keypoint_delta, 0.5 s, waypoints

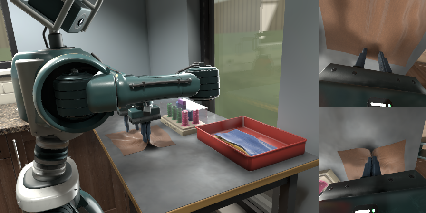R -74 370 891, 0 100 0, -91 0 -41, 2. L -148 390 1064, 0 100 0, -91 0 -40, 33. Base. Camera 406, -2 27 96, 100 6 0

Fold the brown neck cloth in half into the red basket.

R500500500496500498504500502 L501500498486500493514500505
